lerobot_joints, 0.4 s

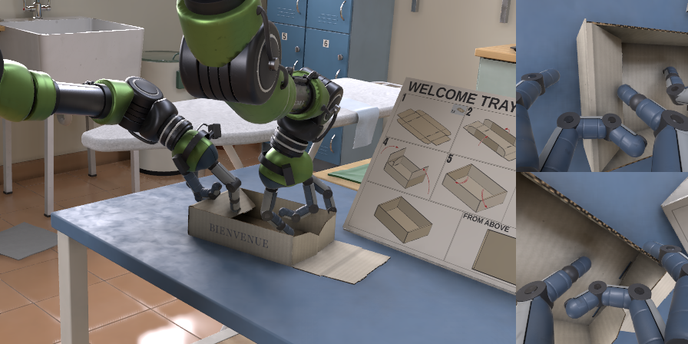R joints -16 23 56 23 -88 58, 574 -67 23, 25 -16 -96, 65 -70 28, 19, tips 0 -21 144, 12 53 147, -12 -22 98. L joints -2 1 78 64 -67 62, 533 73 38, 40 -29 -87, -6 -95 30, 24, tips 0 26 145, 12 -54 147, -12 24 90. Torso joints 766. Base. Camera -460 -764 504, 76 58 -30, 62 -78 5
{"right_j1.pos": -15.8, "right_j2.pos": 22.7, "right_j3.pos": 56.4, "right_j4.pos": 22.6, "right_j5.pos": -87.6, "right_j6.pos": 58.2, "right_grip.pos": 15, "right_thumb_x.pos": 0.0, "right_thumb_y.pos": -20.7, "right_thumb_z.pos": 144.2, "right_index_x.pos": 11.5, "right_index_y.pos": 52.5, "right_index_z.pos": 146.8, "right_middle_x.pos": -11.5, "right_middle_y.pos": -21.8, "right_middle_z.pos": 97.6, "left_j1.pos": -2.5, "left_j2.pos": 0.8, "left_j3.pos": 77.8, "left_j4.pos": 63.7, "left_j5.pos": -66.8, "left_j6.pos": 62.5, "left_grip.pos": 19, "left_thumb_x.pos": 0.0, "left_thumb_y.pos": 26.0, "left_thumb_z.pos": 144.8, "left_index_x.pos": 11.5, "left_index_y.pos": -54.1, "left_index_z.pos": 146.8, "left_middle_x.pos": -11.5, "left_middle_y.pos": 24.4, "left_middle_z.pos": 89.9, "t1.pos": 766.5, "forward.pos": 0.0, "left.pos": 0.0, "turn_left.pos": 0.0}

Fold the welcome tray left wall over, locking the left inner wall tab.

{"right_j1.pos": -16.0, "right_j2.pos": 22.8, "right_j3.pos": 54.4, "right_j4.pos": 22.1, "right_j5.pos": -85.6, "right_j6.pos": 58.0, "right_grip.pos": 30, "right_thumb_x.pos": 0.0, "right_thumb_y.pos": -43.3, "right_thumb_z.pos": 147.7, "right_index_x.pos": 11.5, "right_index_y.pos": 44.5, "right_index_z.pos": 147.0, "right_middle_x.pos": -11.5, "right_middle_y.pos": -21.5, "right_middle_z.pos": 97.7, "left_j1.pos": -2.9, "left_j2.pos": 0.3, "left_j3.pos": 78.0, "left_j4.pos": 64.1, "left_j5.pos": -66.1, "left_j6.pos": 61.8, "left_grip.pos": 20, "left_thumb_x.pos": 0.0, "left_thumb_y.pos": 26.0, "left_thumb_z.pos": 144.3, "left_index_x.pos": 11.5, "left_index_y.pos": -54.4, "left_index_z.pos": 146.7, "left_middle_x.pos": -11.5, "left_middle_y.pos": 19.7, "left_middle_z.pos": 101.7, "t1.pos": 764.1, "forward.pos": 0.0, "left.pos": 0.0, "turn_left.pos": 0.0}
